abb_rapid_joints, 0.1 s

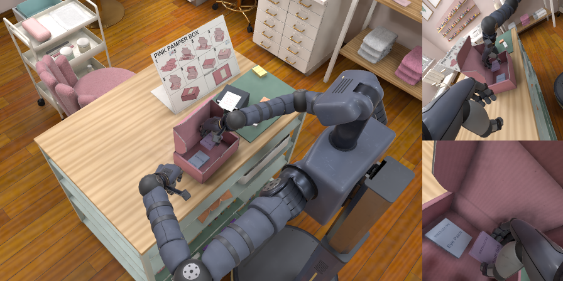R joints 53 13 -73 98 21 -86 67, 527 38 911, -1 0 -100, 99 12 -1, 50, tips 15 13 124, 20 78 125, 4 78 125, -12 77 121, -28 90 109. L joints 34 92 -41 115 121 -53 -54, 413 334 1033, 4 -8 -100, -43 90 -9, 37, tips 15 -21 124, 21 -73 125, 4 -73 125, -12 -73 121, -27 -75 109. Torso joints 754. Base. Camera -128 748 2233, 40 -43 -81, -71 -71 3
T_ROB_R: MoveAbsJ [53.2,13.1,-73.1,97.5,21.0,-86.2,66.8], vmax, fine, tool0;
T_ROB_R: g_MoveTo 50.0;
T_ROB_R: Set_thumb [15.2,12.9,124.1];
T_ROB_R: Set_index [20.5,78.0,125.1];
T_ROB_R: Set_middle [3.6,77.8,124.9];
T_ROB_R: Set_ring [-12.4,77.4,121.4];
T_ROB_R: Set_little [-27.6,90.3,108.9];
T_ROB_L: MoveAbsJ [33.5,91.8,-41.2,114.7,121.4,-53.0,-54.0], vmax, fine, tool0;
T_ROB_L: g_MoveTo 36.7;
T_ROB_L: Set_thumb [15.1,-21.2,124.4];
T_ROB_L: Set_index [20.7,-72.8,125.4];
T_ROB_L: Set_middle [4.2,-72.9,124.8];
T_ROB_L: Set_ring [-12.3,-72.7,121.1];
T_ROB_L: Set_little [-27.5,-74.9,109.3];
Set_torso [753.5];
Set_base [0.0,0.0,0.0];

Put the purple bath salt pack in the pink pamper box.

T_ROB_R: MoveAbsJ [50.7,13.5,-75.8,93.8,18.0,-80.5,68.3], vmax, fine, tool0;
T_ROB_R: g_MoveTo 35.4;
T_ROB_R: Set_thumb [14.7,30.8,121.2];
T_ROB_R: Set_index [21.0,68.3,123.5];
T_ROB_R: Set_middle [3.9,72.5,123.9];
T_ROB_R: Set_ring [-12.2,74.2,121.0];
T_ROB_R: Set_little [-27.6,90.4,109.0];
T_ROB_L: MoveAbsJ [33.5,91.8,-41.2,114.6,121.5,-53.1,-54.1], vmax, fine, tool0;
T_ROB_L: g_MoveTo 37.1;
T_ROB_L: Set_thumb [14.9,-20.8,124.3];
T_ROB_L: Set_ring [-12.3,-72.6,121.1];
T_ROB_L: Set_little [-27.6,-75.1,109.3];
